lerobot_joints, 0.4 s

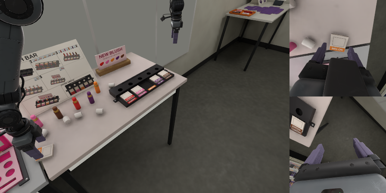R joints 57 58 -92 122 -72 -30 -75, 301 -255 181, 0 0 -100, 71 -71 0, 94. L joints 39 74 -112 53 -19 23 -24, 195 731 48, 0 0 -100, -93 38 0, 70. Torso joints 669. Base. Camera -345 612 598, 56 -49 -67, -68 -73 -4
{"right_j1.pos": 57.3, "right_j2.pos": 57.6, "right_j3.pos": -92.5, "right_j4.pos": 121.7, "right_j5.pos": -72.1, "right_j6.pos": -30.1, "right_j7.pos": -75.5, "right_grip.pos": 100, "left_j1.pos": 38.9, "left_j2.pos": 74.5, "left_j3.pos": -111.7, "left_j4.pos": 53.1, "left_j5.pos": -19.4, "left_j6.pos": 23.2, "left_j7.pos": -24.1, "left_grip.pos": 75, "t1.pos": 668.9, "forward.pos": 0.0, "left.pos": 0.0, "turn_left.pos": 0.0}

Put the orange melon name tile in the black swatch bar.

{"right_j1.pos": 57.3, "right_j2.pos": 57.6, "right_j3.pos": -92.5, "right_j4.pos": 121.7, "right_j5.pos": -72.1, "right_j6.pos": -30.2, "right_j7.pos": -75.5, "right_grip.pos": 100, "left_j1.pos": 33.6, "left_j2.pos": 68.6, "left_j3.pos": -110.9, "left_j4.pos": 45.6, "left_j5.pos": -15.5, "left_j6.pos": 25.1, "left_j7.pos": -21.2, "left_grip.pos": 75, "t1.pos": 669.0, "forward.pos": -0.1, "left.pos": 0.0, "turn_left.pos": 0.0}
